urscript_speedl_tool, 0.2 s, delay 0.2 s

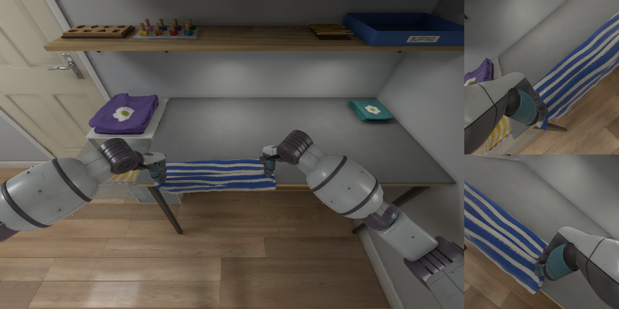R 158 644 468, 2 99 -14, -15 14 98, 0, tips 23 48 155, 30 59 154, 10 59 154. L -298 644 430, -1 99 -14, -15 -15 -98, 0, tips 17 -51 153, 29 -58 153, 3 -61 155. Base. Head 0 49. Camera 1492, 0 75 66, 100 0 0

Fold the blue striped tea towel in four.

speedl(in_tool([-0.002, 0.011, 0.017, -0.06, 0.00, 0.00]), a=5) # right
rq_move(255) # right
set_thumb([0.000, 0.000, 0.000]) # right
set_index([0.000, 0.000, 0.000]) # right
set_middle([0.000, 0.000, 0.000]) # right
speedl(in_tool([0.001, -0.005, 0.018, 0.08, -0.02, 0.00]), a=5) # left
rq_move(255) # left
set_thumb([0.000, 0.000, 0.000]) # left
set_index([0.000, 0.000, 0.000]) # left
set_middle([0.000, 0.000, 0.000]) # left
set_base([0.000, 0.000, 0.00])
set_head([0.00, 0.00])
